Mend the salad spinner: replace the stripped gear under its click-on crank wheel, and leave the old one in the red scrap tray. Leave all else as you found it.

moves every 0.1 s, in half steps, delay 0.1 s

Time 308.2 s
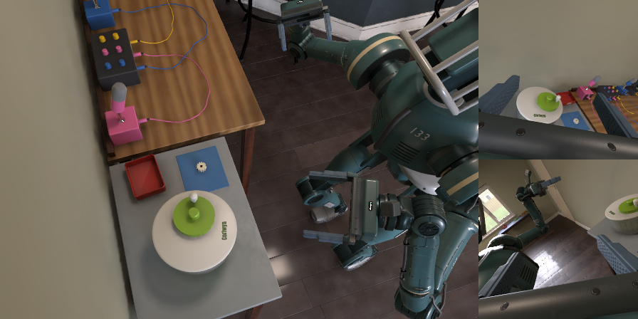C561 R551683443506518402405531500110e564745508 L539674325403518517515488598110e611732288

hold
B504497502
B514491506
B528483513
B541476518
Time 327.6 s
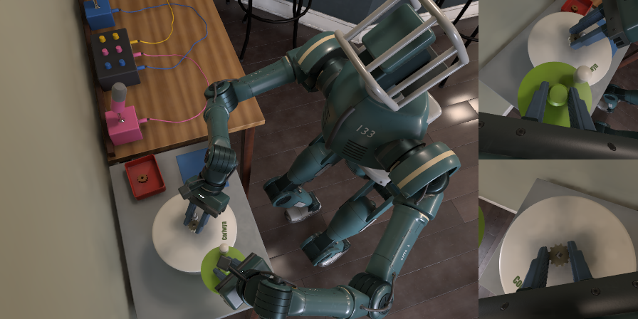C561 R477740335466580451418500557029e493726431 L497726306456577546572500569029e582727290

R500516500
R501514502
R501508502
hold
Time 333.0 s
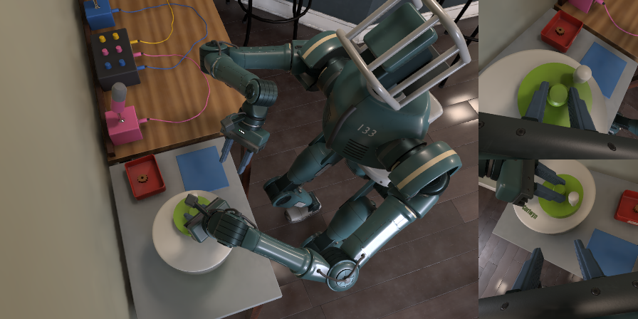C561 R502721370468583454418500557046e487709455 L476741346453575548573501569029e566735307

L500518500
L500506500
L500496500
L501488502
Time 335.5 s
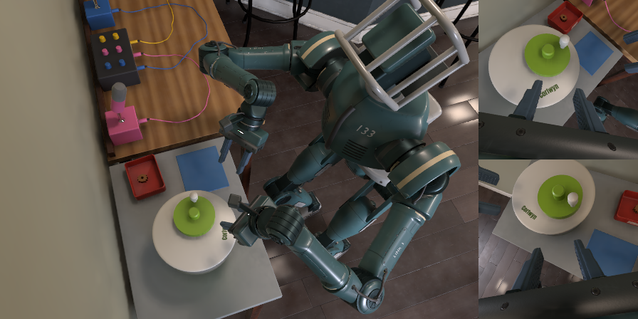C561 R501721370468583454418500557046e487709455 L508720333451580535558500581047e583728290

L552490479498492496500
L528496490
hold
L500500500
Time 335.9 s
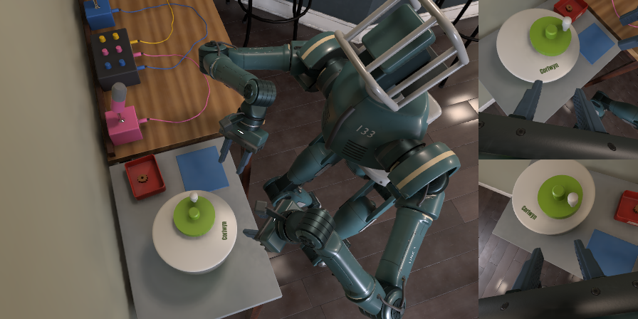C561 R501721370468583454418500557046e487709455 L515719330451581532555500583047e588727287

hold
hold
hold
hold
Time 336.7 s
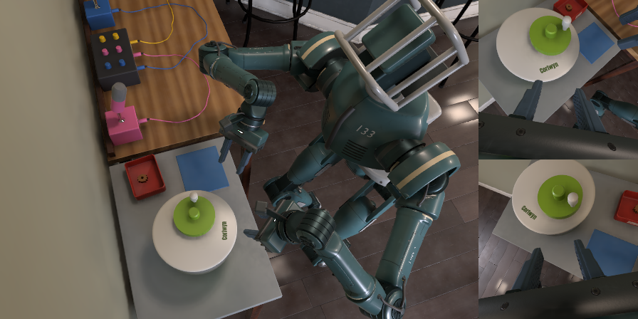C561 R501721370468583454418500557046e487709454 L515719330451581533556500583047e588727287

hold
hold
hold
hold
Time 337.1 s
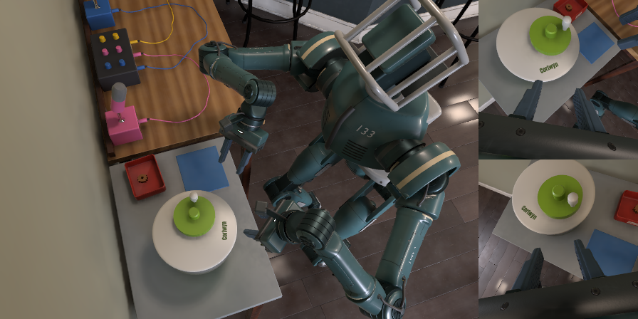C561 R501721370468583454418500557046e487709454 L515719330451581533556500583047e588727287

done
